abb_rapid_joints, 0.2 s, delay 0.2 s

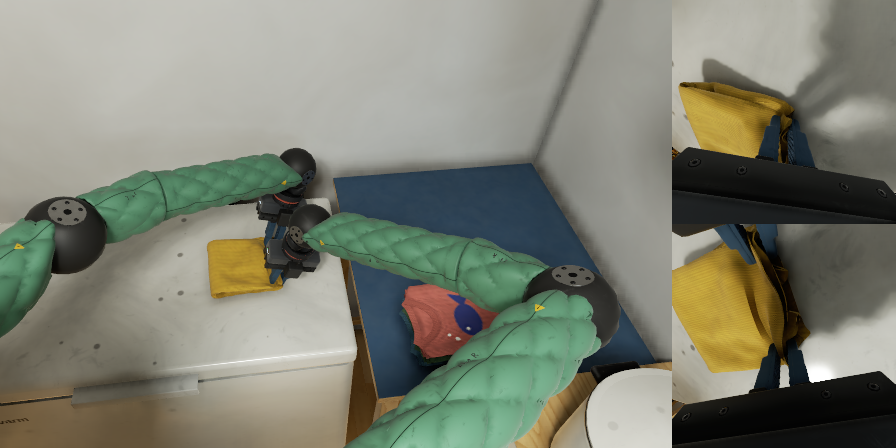R joints 82 55 -105 104 -90 50 -142, 757 -255 20, 10 37 -92, 15 -92 -35, 11. L joints 82 -18 -114 33 -78 93 61, 870 -236 19, -21 31 -93, 15 -93 -35, 12. Torso joints 753. Camera 48 -334 945, 69 -5 -73, -4 -100 3
T_ROB_R: MoveAbsJ [81.6,55.3,-104.5,104.0,-89.5,50.3,-142.2], vmax, fine, tool0;
T_ROB_R: g_MoveTo 11.4;
T_ROB_L: MoveAbsJ [82.3,-17.5,-114.4,33.3,-77.7,93.4,61.5], vmax, fine, tool0;
T_ROB_L: g_MoveTo 11.9;
Set_torso [753.1];

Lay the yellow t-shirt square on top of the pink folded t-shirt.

T_ROB_R: MoveAbsJ [81.1,55.5,-104.0,104.0,-88.4,49.4,-143.1], vmax, fine, tool0;
T_ROB_R: g_MoveTo 5.4;
T_ROB_L: MoveAbsJ [82.3,-17.9,-115.0,32.9,-78.1,94.5,61.7], vmax, fine, tool0;
T_ROB_L: g_MoveTo 5.9;
